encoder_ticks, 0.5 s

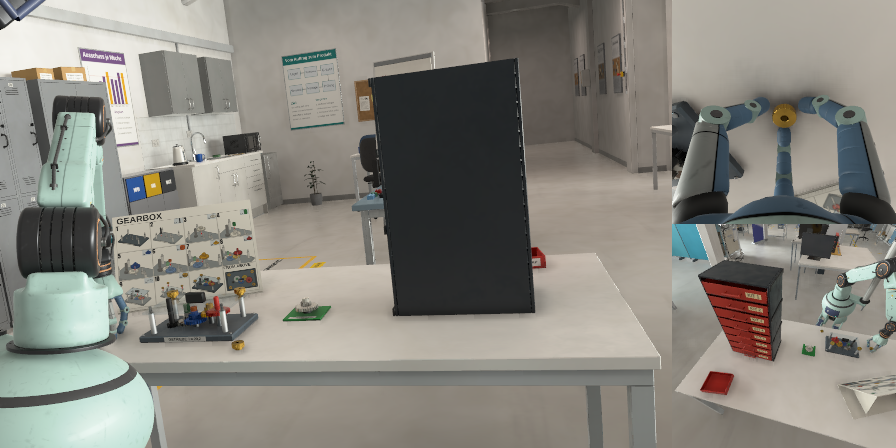R joints -56 44 98 -16 33 -1, 255 436 15, 0 -1 -100, 34 94 -1, 39, tips 0 -27 147, 24 14 146, -23 14 146. Torso joints 205. Base. Camera -524 -1008 472, 75 64 -16, 63 -77 -12
1414,2553,3162,1864,2426,2035,39,0,-27,147,24,14,146,-23,14,146,205,0,0,2048

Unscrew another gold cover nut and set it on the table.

1411,2516,3169,1877,2456,2192,40,0,-28,147,24,14,146,-25,14,147,205,0,0,2048
